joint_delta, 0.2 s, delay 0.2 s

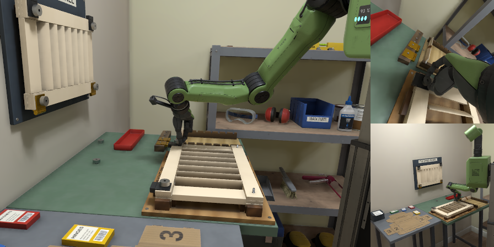R joints 11 32 81 -114 114, 375 -476 61, -3 3 -100, -61 -79 0, 3, tips 13 33 122, 30 58 124, 5 44 118, -10 43 56. Torso joints 829. Base. Camera 745 460 364, -37 -90 -23, -93 37 4

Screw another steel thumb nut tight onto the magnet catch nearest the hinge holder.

R507500491511496505t500497500i501502500m500506503r500500500 B500500500
